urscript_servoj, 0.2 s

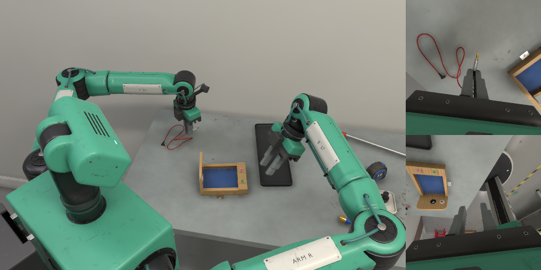R joints 97 32 -87 90 -54 98 -91, 541 -97 223, -44 23 -87, -46 -89 0, 28. L joints 90 53 -91 103 -91 89 -142, 585 291 98, 0 1 -100, -20 -98 -1, 3. Torso joints 557. Base. Camera -95 -530 1047, 50 54 -68, 71 -71 -5
servoj([1.6977, 0.5654, -1.5241, 1.5684, -0.9420, 1.7039, -1.5882]) # right
rq_move(190) # right
servoj([1.5636, 0.9272, -1.5809, 1.7958, -1.5872, 1.5584, -2.4744]) # left
rq_move(248) # left
set_torso([0.557])
set_base([0.000, 0.000, 0.0000])

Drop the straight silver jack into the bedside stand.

servoj([1.6228, 0.4805, -1.5107, 1.4706, -0.9101, 1.6243, -1.5249]) # right
servoj([1.5610, 0.9720, -1.5979, 1.9472, -1.5952, 1.5503, -2.6206]) # left
rq_move(254) # left
set_torso([0.566])
set_base([0.000, 0.000, 0.0001])
